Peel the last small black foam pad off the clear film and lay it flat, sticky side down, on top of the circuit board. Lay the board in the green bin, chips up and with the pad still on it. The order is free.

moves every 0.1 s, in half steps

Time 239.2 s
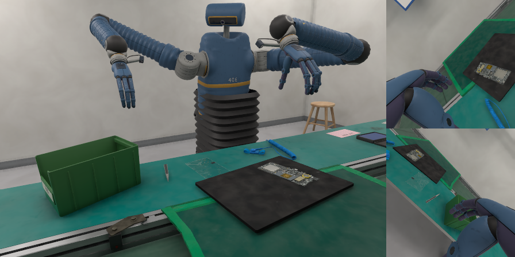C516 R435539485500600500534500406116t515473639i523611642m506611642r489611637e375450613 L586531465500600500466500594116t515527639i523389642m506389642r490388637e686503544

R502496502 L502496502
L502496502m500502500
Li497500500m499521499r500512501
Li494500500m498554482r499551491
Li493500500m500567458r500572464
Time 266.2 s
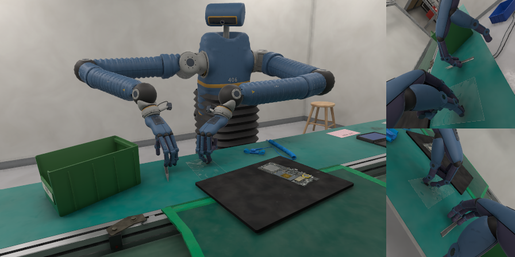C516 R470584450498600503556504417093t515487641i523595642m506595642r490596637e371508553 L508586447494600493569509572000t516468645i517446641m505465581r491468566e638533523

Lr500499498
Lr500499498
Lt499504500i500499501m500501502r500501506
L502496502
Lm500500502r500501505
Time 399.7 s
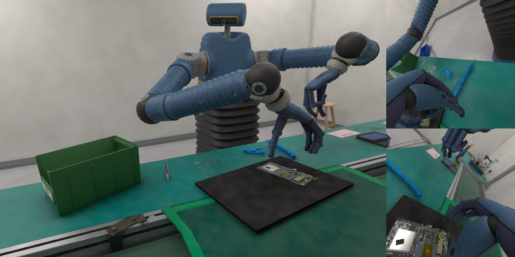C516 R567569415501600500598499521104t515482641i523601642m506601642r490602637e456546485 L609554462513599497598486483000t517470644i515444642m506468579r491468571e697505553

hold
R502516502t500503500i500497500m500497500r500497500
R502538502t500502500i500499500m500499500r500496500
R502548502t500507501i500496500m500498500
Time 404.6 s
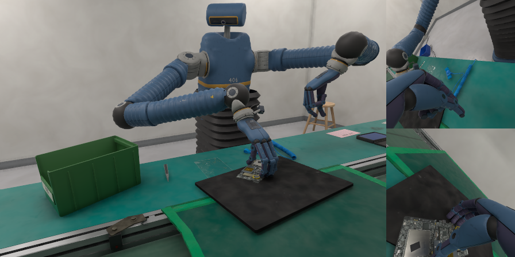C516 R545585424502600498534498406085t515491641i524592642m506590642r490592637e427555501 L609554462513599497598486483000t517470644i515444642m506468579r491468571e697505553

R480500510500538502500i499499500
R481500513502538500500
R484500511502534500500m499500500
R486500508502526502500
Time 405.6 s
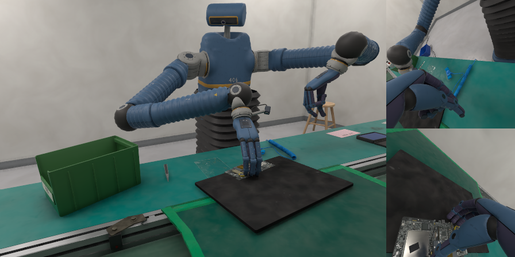C516 R540585427501600497501497400085t515491641i523591642m506591642r490592637e428557501 L609554462513599497598486483000t517470644i515444642m506468579r491468571e697505553

R500500502502506500500
R502500502502508500500
R500500502502508500500
R500500502500510500500m500499500
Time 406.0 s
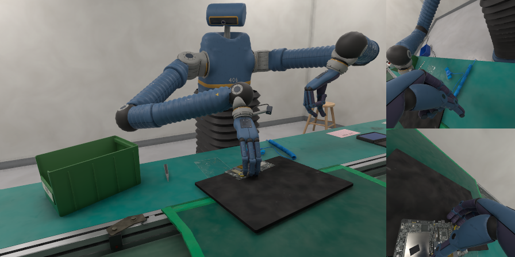C516 R540585427501600498497498400085t515491642i523591642m506592642r490592637e429558500 L609554462513599497598486483000t517470644i515444642m506468579r491468571e697505553

R500500502500510502500e511500494
R500500502502508502500
hold
Rt500501500m499500500
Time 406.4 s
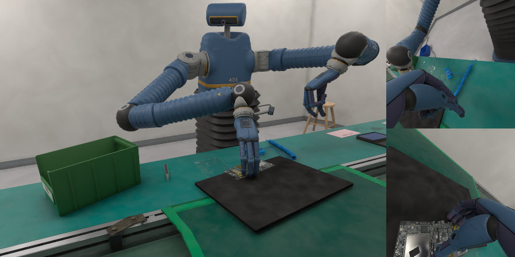C516 R540585426500600498491498400085t515491642i523591642m507591642r490592637e430557500 L609554462513599497598486483000t517470644i515444642m506468579r491468571e697505553

hold
Rt500501499
R500498502504498499500
R498496502510496500500
R496494501510488500500i501500500
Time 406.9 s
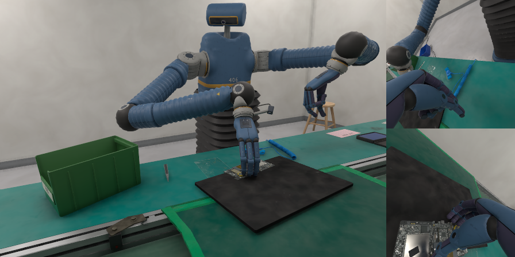C516 R540585426500600500493501400083t515493641i523592642m506592642r490592637e430557500 L609554462513599497598486483000t517470644i515444642m506468579r491468571e697505553

R491496502506476499500t500498500
R485498505502466500500
R483498505500462500500
R487500506496468499500
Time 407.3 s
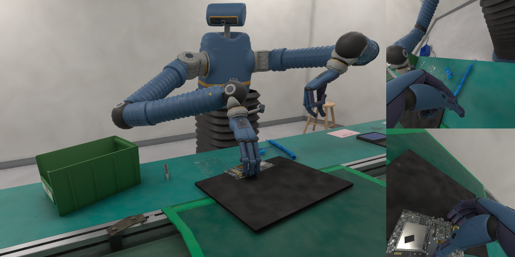C516 R537585427500600502515502401085t515492641i524592642m506591642r490592637e424555502 L609554462513599497598486483000t517470644i515444642m506468579r491468571e697505553

R491502504492476498500
R495504505490488498500i499499501
R499504506491498496500i499498501
R503502505493506497500
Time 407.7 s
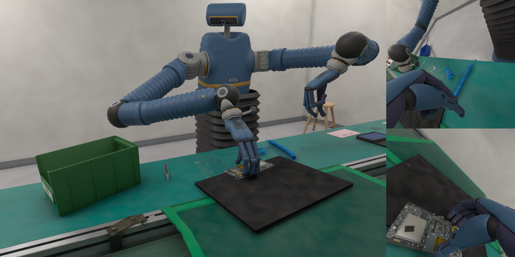C516 R536585427502600495525495403085t515491641i523592643m506591642r490592637e419555506 L609554462513599497598486483000t517470644i515444642m506468579r491468571e697505553

R507502503496514499500
R510500502500520502500
R510500502502520502500e527508485
R508498502502516500500i499500500
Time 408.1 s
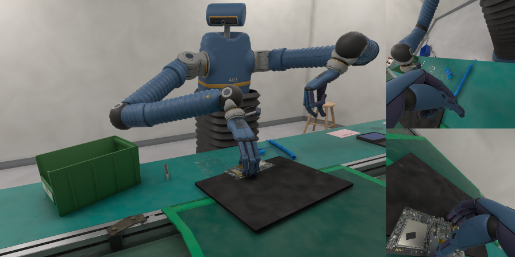C516 R537586427502600493515492401084t515491641i523590643m506591642r490592637e422556505 L609554462513599497598486483000t517470644i515444642m506468579r491468571e697505553

hold
hold
Ri500501499
Ri500501499
R502500502500502502500i500502500
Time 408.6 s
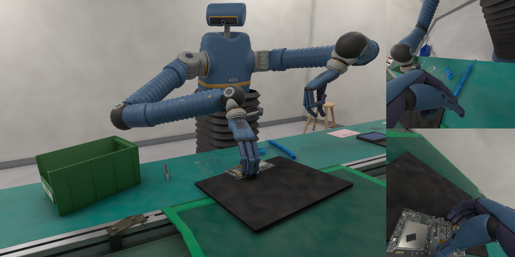C516 R538586427501600493510493401085t515491641i523590642m506591642r490592637e423557504 L609554462513599497598486483000t517470644i515444642m506468579r491468571e697505553

R504498503500508502500i500501500
R506498503502512500500
R507498503502512500500t501501500
R506498503500508500500
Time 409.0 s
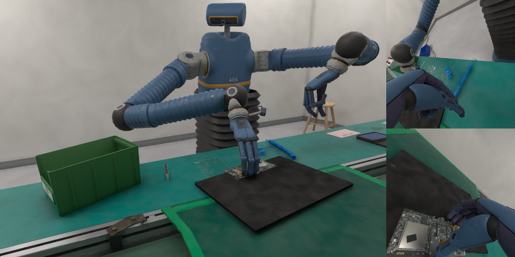C516 R539586427501600493503493400086t515491641i523591642m506592642r490592637e425558503 L609554462513599497598486483000t517470644i515444642m506468579r491468571e697505553

R502498502500504500500m501499500
hold
hold
hold
R497496504502490500500
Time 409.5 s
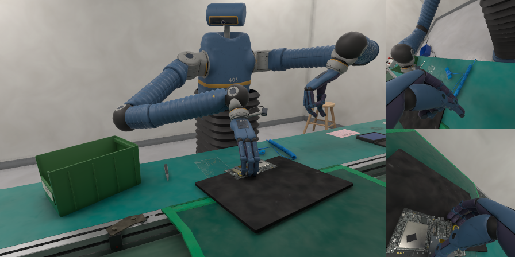C516 R539586427500600493501493400085t515491641i523591642m507592642r490592637e426558503 L609554462513599497598486483000t517470644i515444642m506468579r491468571e697505553

R493492503502482500500m500499501
R489484502504476501500
R492478500504472501500i500499500m499499500
R502480498502470498500
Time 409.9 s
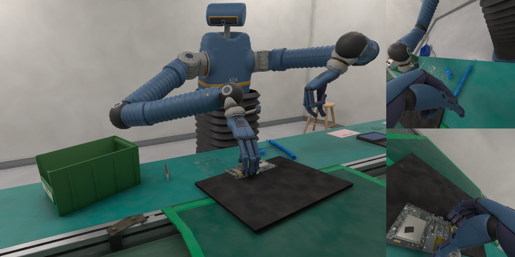C516 R537584427501600495518495402084t515492641i523591642m506591643r490592637e421555504 L609554462513599497598486483000t517470644i515444642m506468579r491468571e697505553

R513488496498472498500
R521492498496474499500e498494498
R523492498494474499500
R521490496494474497500
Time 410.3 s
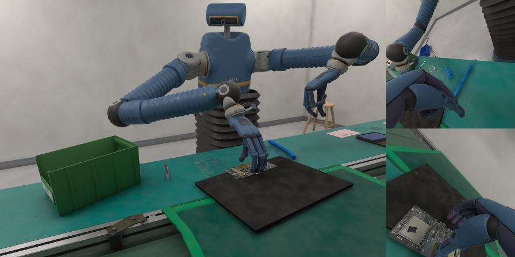C516 R540582426502600494538493408084t515492641i523591642m506591642r490592637e420553504 L609554461513599497598486483000t517470644i515444642m506468579r491468571e697505553

R519494498496476497500
R512500500496484497500
R506506503496494497500
R499508504496500497500
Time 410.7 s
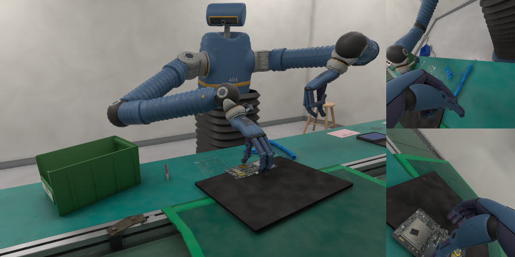C516 R543583425505600492549490413084t515492641i523591642m506591642r490592637e420553505 L609554462513599497598486483000t517470644i515444642m506468579r491468571e697505553

R499506504494500497500
R499504506
R499504506t499502500i500498500m500498500r500498500
R499502506t500504501m500499500r500497500
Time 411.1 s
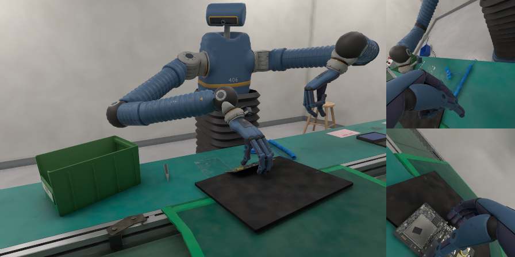C516 R543585426507599489549487414083t515492641i523590642m506590642r490592637e418554506 L609554462513599497598486483000t517470644i515444642m506468579r491468571e697505553

R499500506t500508502i500495500m500498500r500494500
R497498507t500513503i500492500m500496499
R497496507t500512503m500495500r500494500
R497496507498500500500t500511503i500494500m500495500r500495500
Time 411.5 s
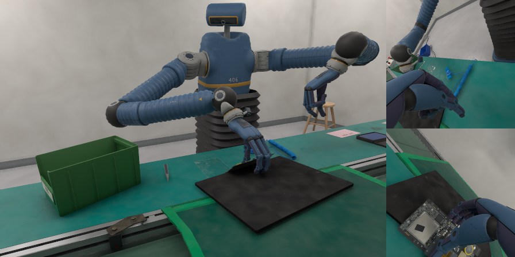C516 R542585427506599489549488414071t515499643i523584642m506587642r490586637e417554507 L609554462513599497598486483000t517470644i515444642m506468579r491468571e697505553

R498496508t500502500i500501500m500499500
R498496508498500500500t500504500i500497500m500496500r500496500
R498496508t500504500r500495500
R498496510496500497500i500496500m500496500r500495500
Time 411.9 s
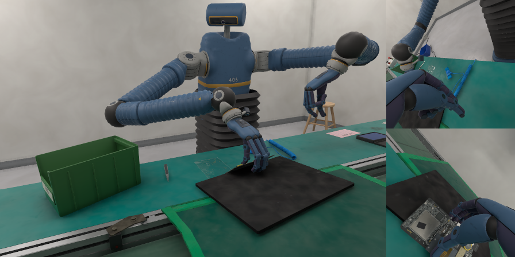C516 R541585428507599488549487414060t515505644i523579642m506581642r490579637e416554508 L609554461513599497598486483000t517470644i515444642m506468579r491468571e697505553

R498494510t500505501i500496500m500496500r500495500
R497496507t500505501i500496500m500496500r500496500
R497496507t500507501i500495500m500496500r500496500
R497496507498500500500t500508501i500495500m500496500r500496500
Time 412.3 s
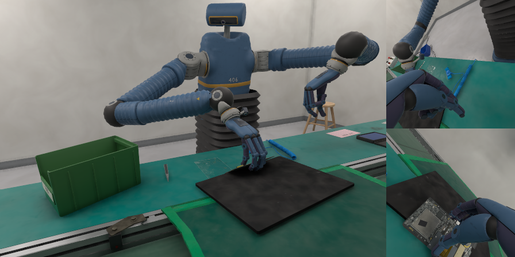C516 R541585429508599487548485414052t515509644i523575642m506577642r490574637e414554509 L609554462513599497598486483000t517470644i515444642m506468579r491468571e697505553

R498496508t500508501i500495500m500496500r500496500
R498496508498500500500t500509501i500494499m500495500r500496500
R498496508t500510501i500494499m500495500r500496500
R498496508498500500500t500504500i500497500r500496500
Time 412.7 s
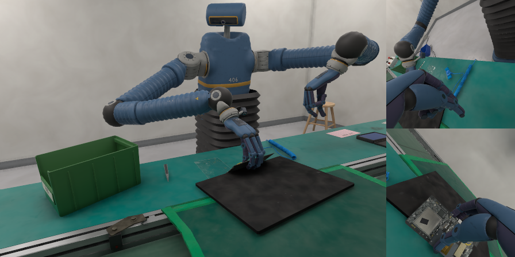C516 R540585431508599486548484414035t515519646i523567641m506571642r490568637e413554510 L609554462513599497598486483000t517470644i515444642m506468579r491468571e697505553

R498496508i500498500m500497499r500496500
R496498509t500501499i500498500m500497500r500496500
R496498509498500500500t500503500i500497500m500497500
R498496510t500505500i500496500m500497500r500497500
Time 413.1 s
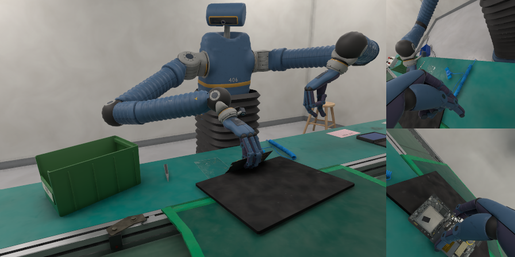C516 R539585432508599485548483414031t515521645i523565641m505567641r490564637e412554511 L609554462513599497598486483000t517470644i515444642m506468579r491468571e697505553

R498496508t500507500i500495499m500496499r500497500
R497498507t500508500i500495499m500496500r500497500
R497498507498500498500t501508500i499495499m500495500r500497500
R497496507t501509500i499494500m500495500r500496500
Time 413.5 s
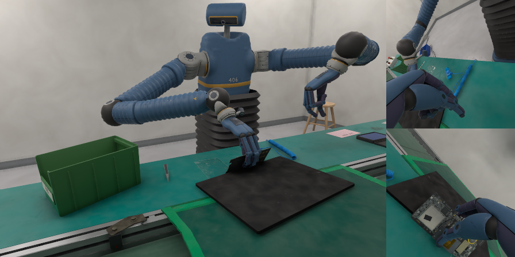C516 R539585433509598484548482414016t515530645i522559640m505562641r490560637e410554512 L609554462513599497598486483000t517470644i515444642m506468579r491468571e697505553

R497496507t501509499i499494499m500495499r500496500
R498496508498500500500t500509499i500494499m500495499r500495500
R498496508t500509498i500493498m500495499r500495500
Rt500509499i500493499m500495500r500495500
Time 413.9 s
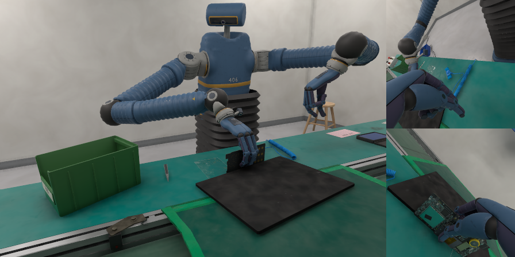C516 R538585434510598484548481414003t516537645i522554640m505556640r490555638e409554513 L609554462513599497598486483000t517470644i515444642m506468579r491468571e697505553

R501496504t501510499i499492499m500495500r500498499
Rt501512499i499492498m500495500r500497499
Ri499491497
Rt501513498r500498499
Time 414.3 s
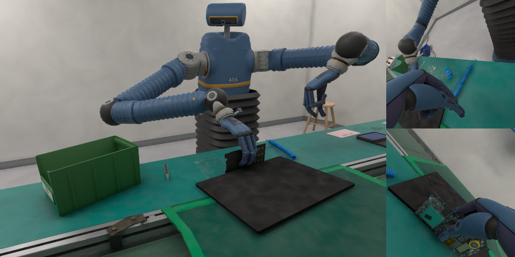C516 R538585435510598483548481414001t516536644i523552641m505552641r490553638e409554513 L609554462513599497598486483000t517470644i515444642m506468579r491468571e697505553

hold
hold
R502488502
R502478502
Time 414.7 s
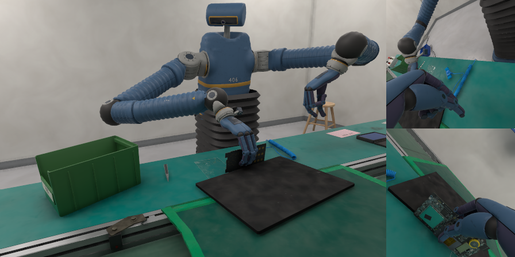C516 R538584435510598484548481414001t516536644i523552641m505552641r490553637e409553513 L609554462513599497598486483000t517470644i515444642m506468579r491468571e697505553

R498460502
R492444500e498476491
R474424499
R452410495
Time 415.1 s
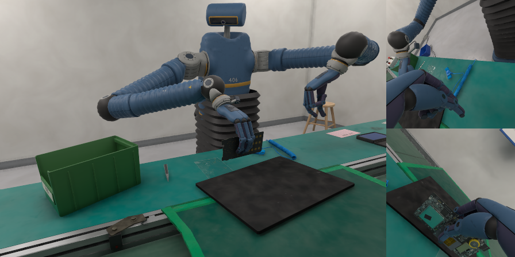C516 R534571434510598483548481414001t516536644i523552641m505552641r490553637e407548513 L609554461513599497598486483000t517470644i515444642m506468579r491468571e697505553

R431416491504498503500
R415432487507496505500
R407444484509494508500i498491497m500496498r500499500
R403450483511494508500
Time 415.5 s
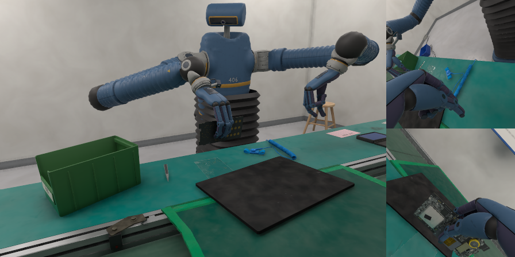C516 R515558431506599489552487415001t516535644i523551642m506552641r490553637e397537518 L609554462513599497598486483000t517470644i515444642m506468579r491468571e697505553

R401452483513494509500
R401454483511494508500e466456528
R401456483511494508500
R399460484511494508500
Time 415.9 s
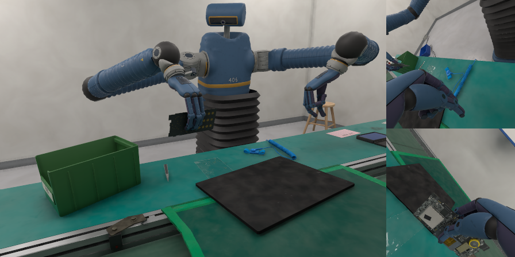C516 R496550428501600496555496417001t516535644i522551642m506552641r490553638e389527525 L609554462513599497598486483000t517470644i515444642m506468579r491468571e697505553

R397466484511492508500
R395472484511492508500
R396482482513494509500t502514498
R394488481512494511500
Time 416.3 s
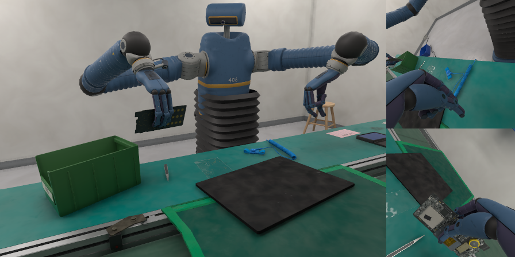C516 R470545424495600506560508420001t516535644i522551642m506552641r490553638e384522531 L609554462513599497598486483000t517470644i515444642m506468579r491468571e697505554

R395492484510494510500
R393494483511494508500
R393496483511494508500
R395498484510494510500
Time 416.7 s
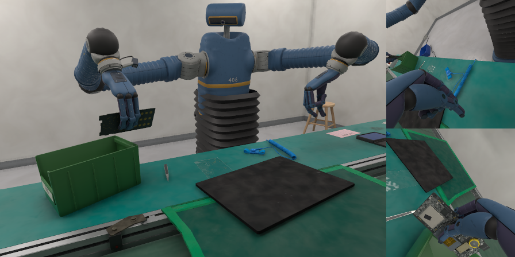C516 R446545420488598514563518424001t516535644i522551642m506551641r490553638e382520534 L609554462513599497598486483000t517470644i515444642m506468579r491468571e697505554

R395496484510494510500e503494494
R396496482511494508500i498491496m500496498
R409494486507494507500
R425496489505496505500
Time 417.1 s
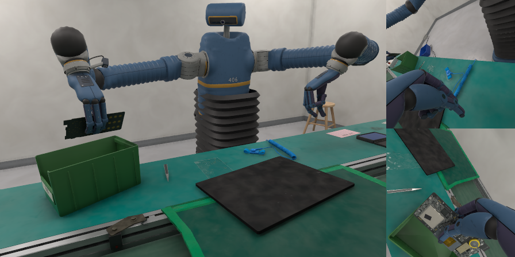C516 R427545417483597519565526428001t516535644i522551642m506551641r490552638e382519534 L609554462513599497598486483000t517470644i515444642m506468579r491468571e697505554

R444494493
R462494495
R480494498500500502500
hold
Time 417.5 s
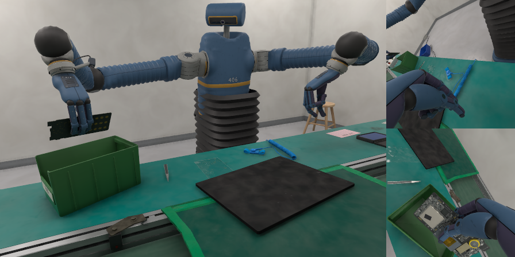C516 R417545416482596520565527429001t516535644i522551642m506551641r490552638e382518534 L609554462513599497598486483000t517470644i515444642m506468579r491468571e697505554

hold
hold
R501512504t502514499i499490495
R501530504
R499548504500498502500
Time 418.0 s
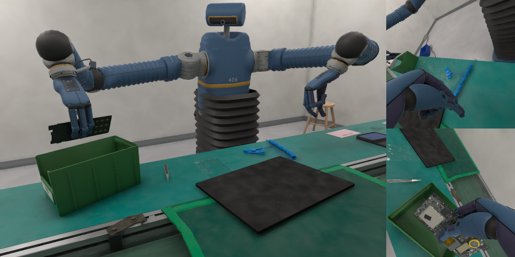C516 R417549416482596521565527429001t516535644i522551641m506551641r490552638e381519535 L609554462513599497598486483000t517470644i515444642m506468579r491468571e697505554

R499560504
R501568504
R501568504
R499568504
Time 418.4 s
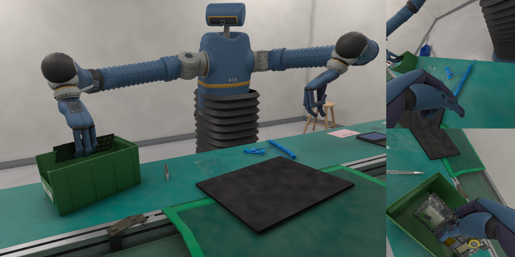C516 R417564416481596520566528430001t516535644i523551641m506551641r490552638e380520538 L609554462513599497598486483000t517470644i515444642m506468579r491468571e697505554

R499568504
R499562504
R499552504m500495497
R497540504
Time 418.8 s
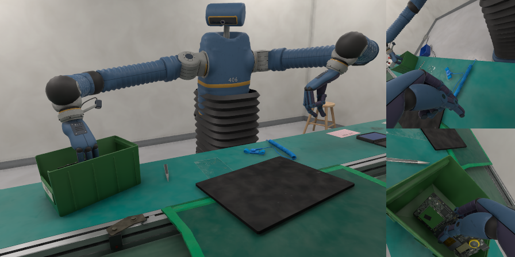C516 R417578416481596520566528430001t516535644i523551641m506551641r490552638e379522539 L609554462513599497598486483000t517470644i515444642m506468579r491468571e697505554

R497534506
R499524506
R499516504t501511499i499492497m500497498
R502506502498500500500t500504500i499497499m500499499
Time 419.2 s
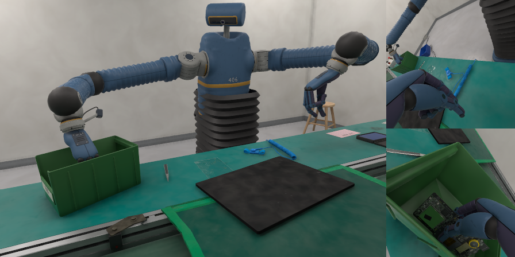C516 R416585417481596520566528430001t516535644i523550641m506551641r490552638e379523539 L609554462513599497598486483000t517470644i515444642m506468579r491468571e697505554

R504500501496500497500t500499500i500501500m500501500r500501500
R504500499494500497500
R502500498495500495500
R502498500493500493500t500501500i500501500r500501500
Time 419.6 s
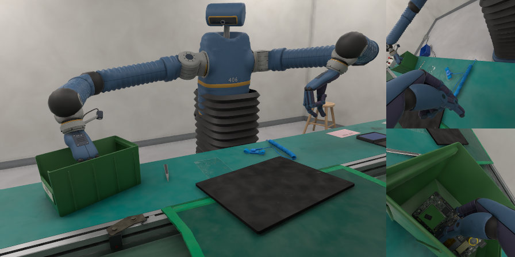C516 R417585416483597517566524429006t516531644i523552641m506552641r490554638e378523540 L609554462513599497598486483000t517470644i515444642m506468579r491468571e697505554

R502498502491500492500t500500501i500502500m500502500r500502500
R504498501491500492500t500496501i500506500m500506500r500505500
R504498499491500492500i500504500m500503500r500501500
R504498501491500492500t500494500i500506500m500505500r500503500
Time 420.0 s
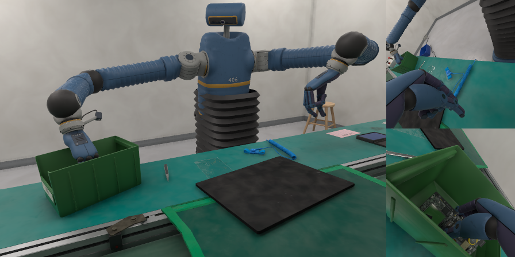C516 R417585415489599512567516428015t516527645i523557641m506557641r490557638e377521543 L609554462513599497598486483000t517470644i515444642m506468579r491468571e697505554

R502498500491500494500t500494500i500504501m500504501r500503500
R504496499493500495500t499491500i500507501m500508501r500507500
R504496499495500495500i500504501m500505501r500504500
R506496499495500495500t499493499i500505500m500506500r500506500
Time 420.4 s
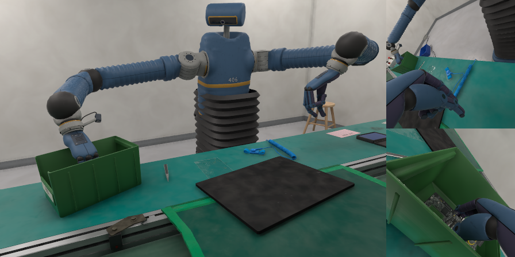C516 R418586415492599507568511427029t515519645i523563642m506563642r490562638e376519545 L609554462513599497598486483000t517470644i515444642m506468579r491468571e697505554

R504496499495500495500t500498499i500504500m500504500
R504494499t500497500i500508500m500507500r500507500
R504494499496500497500t500498500m500504500r500503500
R505494497494500497500t500495500i500507500m500505500r500505500
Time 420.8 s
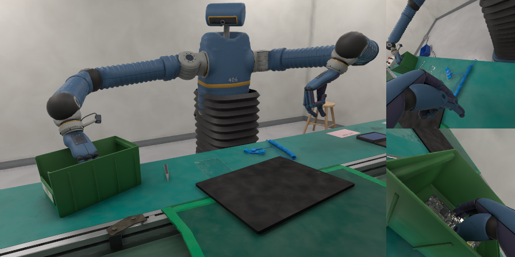C516 R419586414495600504568506427042t515514644i523571642m506571642r490569638e375519545 L609554462513599497598486483000t517470644i515444642m506468579r491468571e697505554

R504494499495500495500t500497500i500502500m500502500
R504494499t500494499i500504500m500505500r500506500
R504496499496500497500i500501500m500503500r500503500
R505496497t500494499i500504500m500506500r500505500
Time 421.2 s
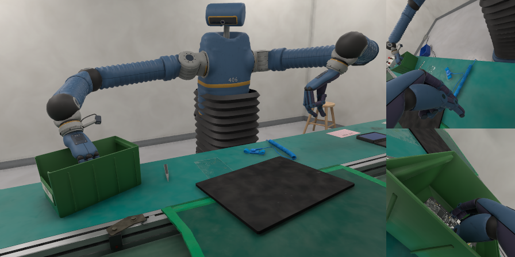C516 R420586412498600501568502427052t515509644i523576642m506575642r490575638e375519546 L609554462513599497598486483000t517470644i515444642m506468579r491468571e697505554

R504494499498500498500t500497500i500502500m500503500r500502500
R506494499498500498500t500494499i500505500m500505500r500505500
R504494499t500493499i500507500m500507500r500507500
R504494499t500493499i500508500m500507500r500508499
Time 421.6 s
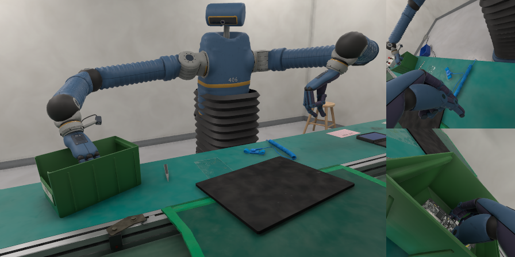C516 R421586412499600500568501427064t515502643i523581642m506582642r490581638e375519545 L609554462513599497598486483000t517470644i515444642m506468579r491468571e697505554

Ri500504500m500504500
Rm500501500r500502500
hold
hold
